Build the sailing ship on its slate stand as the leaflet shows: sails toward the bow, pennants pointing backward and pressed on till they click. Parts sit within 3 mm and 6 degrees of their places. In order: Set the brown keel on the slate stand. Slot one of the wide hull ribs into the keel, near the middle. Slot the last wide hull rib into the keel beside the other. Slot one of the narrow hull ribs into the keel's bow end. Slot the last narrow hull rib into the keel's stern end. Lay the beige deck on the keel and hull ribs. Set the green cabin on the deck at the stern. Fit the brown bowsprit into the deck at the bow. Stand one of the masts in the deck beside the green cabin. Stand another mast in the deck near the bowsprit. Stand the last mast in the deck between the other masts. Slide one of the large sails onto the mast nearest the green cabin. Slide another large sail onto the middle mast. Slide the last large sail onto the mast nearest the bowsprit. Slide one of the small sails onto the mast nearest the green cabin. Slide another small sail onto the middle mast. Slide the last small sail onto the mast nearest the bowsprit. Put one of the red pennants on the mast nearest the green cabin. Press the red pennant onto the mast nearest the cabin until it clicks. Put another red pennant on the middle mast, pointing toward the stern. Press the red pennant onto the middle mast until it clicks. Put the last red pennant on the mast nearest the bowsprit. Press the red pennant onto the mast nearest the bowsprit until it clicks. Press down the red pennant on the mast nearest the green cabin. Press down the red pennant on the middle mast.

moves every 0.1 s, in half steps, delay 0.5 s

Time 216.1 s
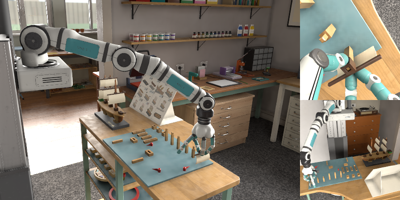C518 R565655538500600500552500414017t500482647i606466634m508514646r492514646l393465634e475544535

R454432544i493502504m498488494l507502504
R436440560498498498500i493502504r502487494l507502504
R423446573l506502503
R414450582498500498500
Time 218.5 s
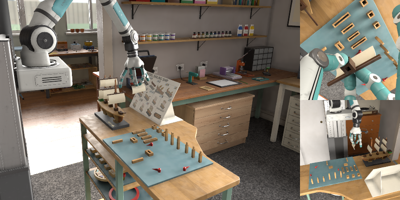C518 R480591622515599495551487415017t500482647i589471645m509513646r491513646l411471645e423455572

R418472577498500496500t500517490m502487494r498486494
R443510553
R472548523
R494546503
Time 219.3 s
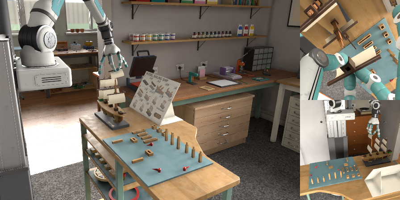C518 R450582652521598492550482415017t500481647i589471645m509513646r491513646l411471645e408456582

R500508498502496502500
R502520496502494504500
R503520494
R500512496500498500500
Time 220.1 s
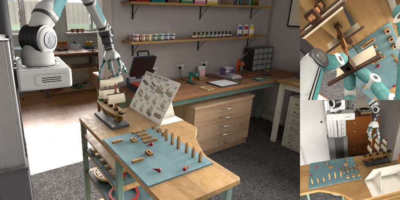C518 R450590652519598494553484417017t500481647i589471645m509513646r491513646l411471645e410459586

R496510498502500502500
R498512496501500506500
Rm504487496
R500502496502500502500
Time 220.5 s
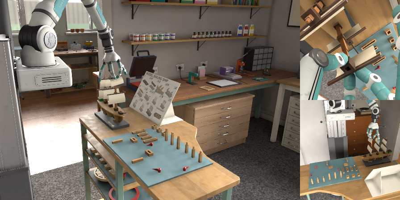C518 R450592652519598493554484417018t500481647i589471645m509513646r490513647l411471645e410460587

R498498498
hold
hold
hold
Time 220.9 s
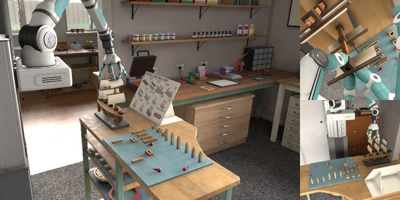C518 R449595652516598494554486417018t500481647i589471645m509513646r490513647l411471645e411461588

R500498496
R501498494
R501498494
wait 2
R502500496503502508500
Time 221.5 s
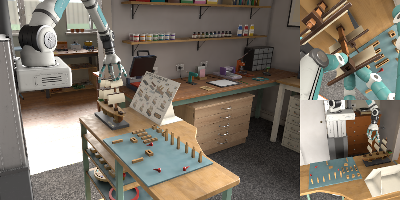C518 R449595652516599495554487417018t500481647i589471645m511513646r490513647l411471645e411461588

R504504496504502518500m502487494
R507508495506502521500
R507510495506500519500
R504514496503500512500
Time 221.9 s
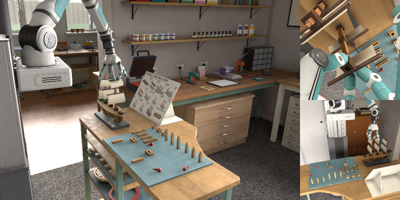C518 R450595652516599495554487417018t500481647i589471645m511513646r490513647l411471645e411461588

R498518498
R496516498
R498510496
R500504496
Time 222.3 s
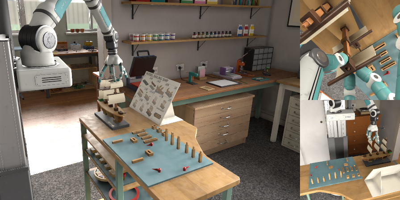C518 R450597651504600498554496416018t500481647i589471645m511513646r490513647l411471645e416463587

hold
hold
hold
Rt500515492m498492496r501491496
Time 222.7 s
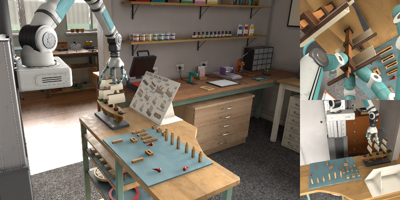C518 R450600652500600498554498416018t500481647i589471645m511513646r490513647l411471645e417465589

Rt500506498m500496499r499496499
Rt500499500m501500500r499500500
Rm501500500r499500500
Rm502501500r499501500
Rt500500499
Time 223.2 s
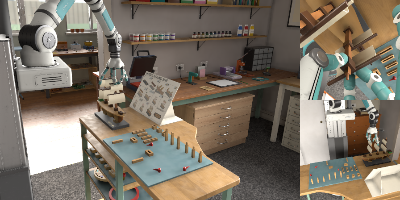C518 R451601652501600498554498416018t500481647i589471645m511513646r490513647l411471645e418465589

Rt500498500m503502500r498502500
Rt500494499i507498496m505506500r495507499l493498497
Rt500493499i513496492m504506500r495507499l485495492
Rt500496500i516495490r496505500l484495490
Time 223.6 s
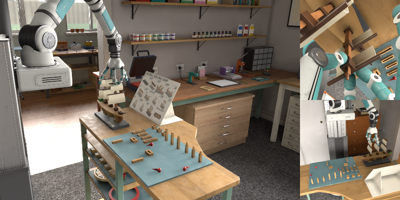C518 R451601652501600498554498416021t500479648i589471645m511514646r490514647l411471645e418465589

R498494496t500499500i513496491l488496492
R498474496t500501500i511497492
R500450496i508497493l495498496
R500422496i506498495
R503410490l496499497
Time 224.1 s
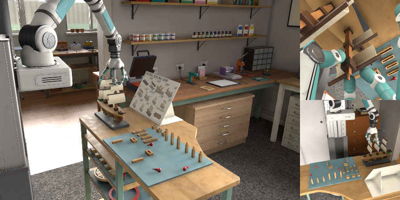C518 R451601652501600498554498416032t500474647i594469643m515519646r486519646l404469642e418465589

R526432460500504500500l496499496
R551468425500508500500l496499496
R568500400500508500500r501500500
R572514394500508500500l498499498
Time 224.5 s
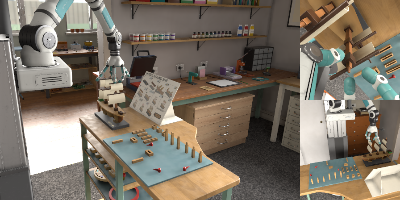C518 R451596651501600498554498416036t500473647i609465632m516521646r484521647l394465635e416462587

R572524394500508500500
R570530396500510500500
R568536396500510500500l496499496
R568542398500508498500
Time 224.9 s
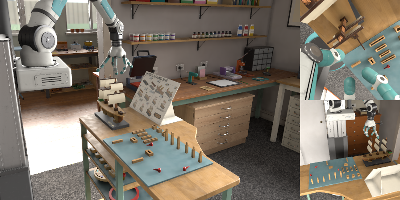C518 R456583644501600498552498414036t500474647i613463629m516521646r484521647l391465633e415455577

R566548400500508498500
R564552402498508498500
R565556404498508500500m499500500
R565556404500508500500
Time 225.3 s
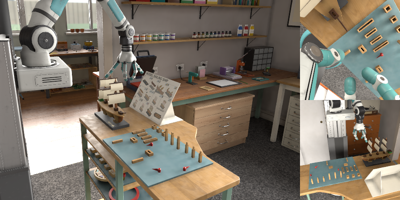C518 R472588622500600499546499411036t500474647i613463629m516521646r485521647l392465633e422453569

R565556404500508498500
R563556404500508498500
R563556404500508498500
R565556404500508498500
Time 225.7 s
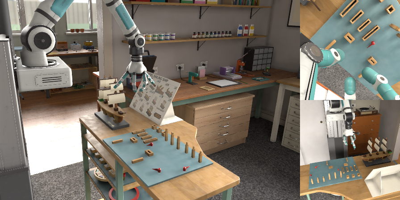C518 R488600598500600499540499408036t500474647i613463629m516521646r485521647l391465633e436458562

R565556404500508498500
R563556404500508498500
R563556404498508498500
R563556406498508498500
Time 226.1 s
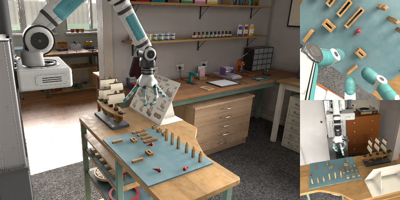C518 R500611581500600500535500406036t500474647i613463629m515521646r485521647l391465633e447465557

R565556406500508500500
R565554406500508500500
R565554406500508498500
R563556408500508498500
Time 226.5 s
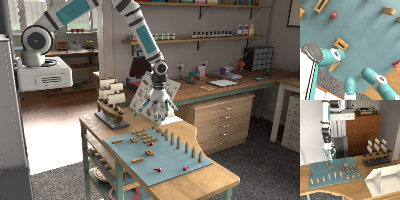C518 R515623561500600500530500404036t500474647i613463629m515521646r485521647l391465633e459476548

R556562415500506498500
R549566426498506498500
R530574455498504498500
R512574483
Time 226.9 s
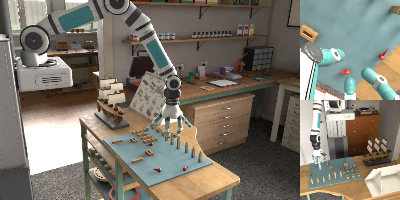C518 R529635540499600500524500403036t500474647i613463629m515521646r485521647l391465633e469490536

R500550498
hold
R498498502
hold
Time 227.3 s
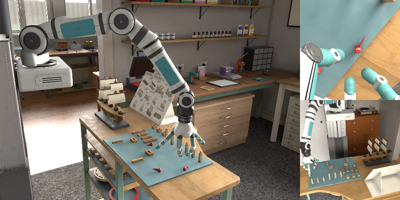C518 R542651521499600500518500402036t500474647i613463629m515521646r485521647l391465633e475514525

hold
hold
R498498502
R498498504
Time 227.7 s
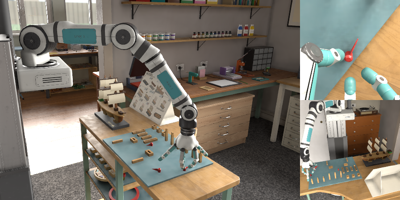C518 R543660520500600500518500402036t500474647i613463629m515521646r485521647l391465633e476520525

hold
hold
hold
R498514502t500503500m499498500r502497500
R498530502500502500500t500505500m498497500r503496500
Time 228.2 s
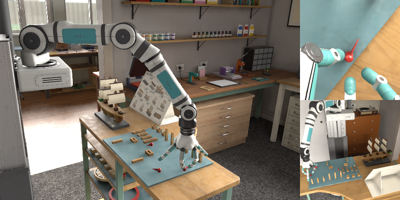C518 R543660520500600500518500402036t500474647i613463629m515521646r485521647l391465633e476520525

R498532500m498497500r503496500
R498520500t500505500m498497500r503496500
R498508500t500504500m497496500
Rt500503499m499498499r502498499
R498498500t500508496i496501503m496494497r505493496l498499498
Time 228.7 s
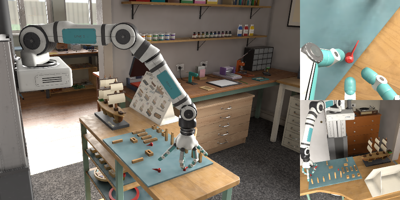C518 R543661520500600500518500402035t500474646i613463629m515521646r485520647l391465633e476521525

Rt500501500i500500499m499499500r500499500l496499496
Rt500503499i499500500m498498499r502497499l497499497
Rt500498502i503499498m501501502r499501502l496499496
Rt500502501m499498501r502498501
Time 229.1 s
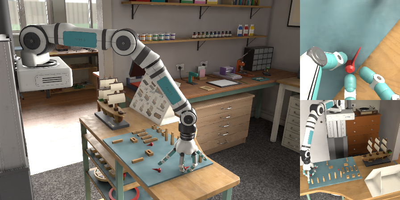C518 R543666521500600500517500402024t500480647i613463629m512517646r489516647l391465633e476526525

hold
Rt500504500m497497500r503496500
Rt500504500m497496500r503496500
Rt500499500m497496500r500499500
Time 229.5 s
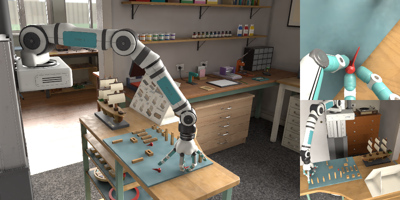C518 R543666521500600500517500402017t500484645i611464630m510514645r491513645l392465633e476526525

Rt500501500m499499500r501498499
Rt500511493i499500501m495493494r507491493l497499497
Rt500521487i496501504m490487489r511485488l501500500
R498494500i493503506m491487490r511486489l504501503
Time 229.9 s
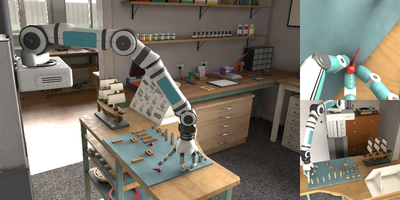C518 R543666521500600500517500402013t500486646i613463629m509513646r492511647l391465633e476526525

R498476500t500518489i493503506m491488491r510486490l505501504
R498450502i494502505l503501502
R493416509500498500500i494502505r509486490l502501501
R486394523500494500500t500518488i494502504m491487490r510485489
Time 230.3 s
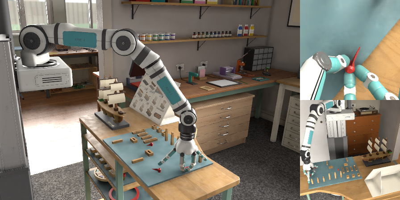C518 R543666521500600500517500402010t500486647i612463630m508511647r493510647l392465633e476526525

R469404551500488500500
R450428580500482500500t500521486m490485489r512483488l497499498
R440444599500478502500t500523484i496501503m489483487r513482486
R440450603500476502500t500524482i494502503m488483486r513481484
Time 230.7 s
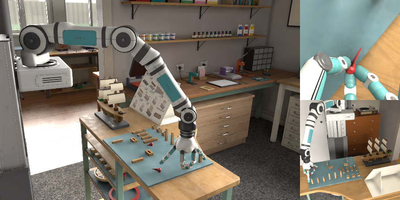C518 R543661521500600500517500402008t500488646i605466636m507510646r493510646l399467639e476521525

R440452601502476502500i496501503
R438452599502476500500t500524483i499500500
R438452599502476500500i499500500
R440452601500476502500i503499498
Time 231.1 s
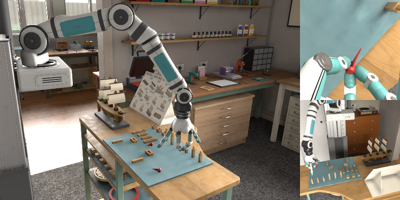C518 R537643531501600500526500403008t500488646i599468640m507510646r493509646l404469643e473500531

R440452601500478502500
R440454601502478500500
R440454599502476500500
R440452599502476502500
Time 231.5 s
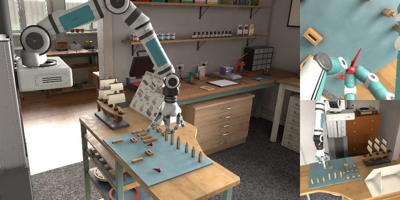C518 R525632552501600500542500409007t500488645i596469643m507510646r494509646l402468641e466486543

R440452599502476502500
R440452599502476502500
R440452599500476500500
R440452599500476500500
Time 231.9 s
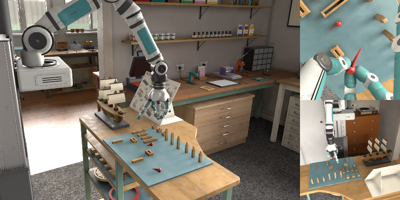C518 R512623574501600500557500418007t500488645i597469642m507510646r494509646l402468641e457475555

R441454597502478502500t500521486m490484488r511482487l499499499
R441452597502478502500t500522484m489483487r512481485
R441452597502476500500t500524483m489482486
R440452599502476500500m488482486
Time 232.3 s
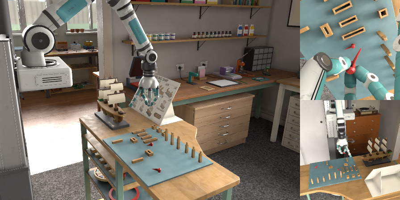C518 R499613596500600501571500429007t500488645i598468641m507510646r494509646l402468641e446468565

R441454597502476502500t500521485m489484488r511482486
R442452599502476502500t500524483m488482486r512480484
R443452597500476500500t500521485m489484488r511482486
R441452597500478500500t500520486m490485489r511483487
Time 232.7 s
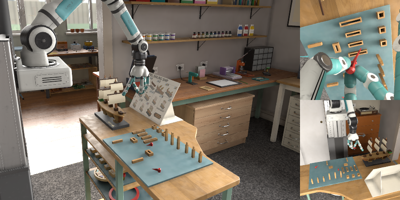C518 R487603617500600500582500443007t500488646i598468641m507510646r494509646l403468642e436463573

R439454597502478500500t500518488m491487490r510485489
R437456596502476500500t500517489m492488491r509486490
R429462592502476500500
R419472589502476502500
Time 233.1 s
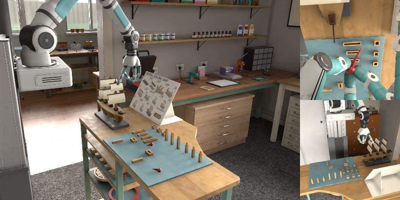C518 R473592642500600501592501460007t500488646i598468641m507510646r493509646l404468643e425462581

R408484582502476502500t500518488m491487490r509485489
R403494573500476500500t500517489m492488491r509486490
R399502565500476500500
R406514557502478500500
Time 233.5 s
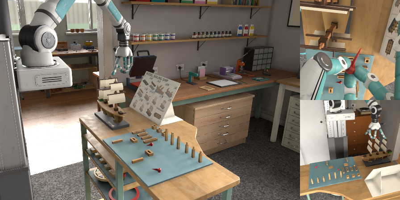C518 R461583661500600501597500475008t500488646i598468641m507510646r493509646l404468643e419463586

R438542536502486500500t500518488m491487491r510485489
R473562513
R494546501502498502500t500521486m490485489r511483487
Rt500517489m492487491r509486490
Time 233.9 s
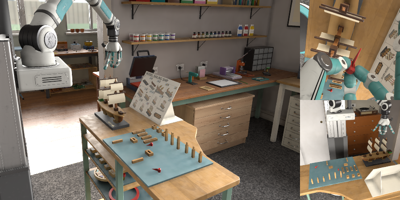C518 R442580679500600501600500492008t500488646i598468641m507510646r493509646l404468643e411467594

hold
hold
Rm491488491
hold
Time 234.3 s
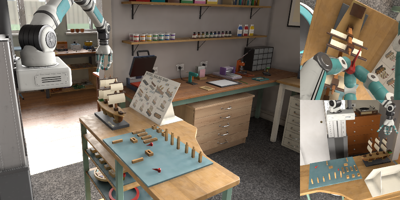C518 R429588688500600500600500503008t500488646i598468641m507510646r494509646l404468643e406474601

R501498494
hold
hold
hold
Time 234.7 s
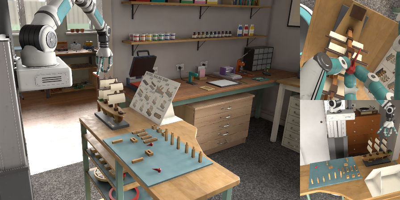C518 R429590688499600501600501504008t500488646i598468641m508510646r494509646l404468643e407475602

R498508496
R499516494500502500500
R499516494
R498510496
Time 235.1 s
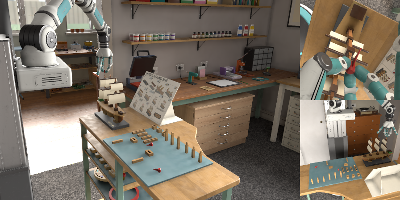C518 R429590687499600501600501504008t500488646i598468641m507510646r494509646l404468642e407475602

R498510498
R498510498
R498506498
hold
hold
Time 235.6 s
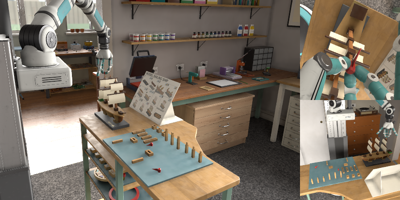C518 R429593687499600501600501503008t500488646i598468641m507510646r494509646l404468642e407476602

hold
hold
R498502496496502498500
R500506496494502497500
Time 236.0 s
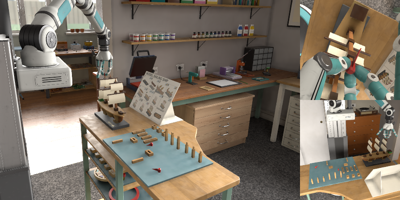C518 R429596687499600501600501503008t500488646i598468641m507510646r494509646l404468642e407477603

hold
hold
R498498496
hold
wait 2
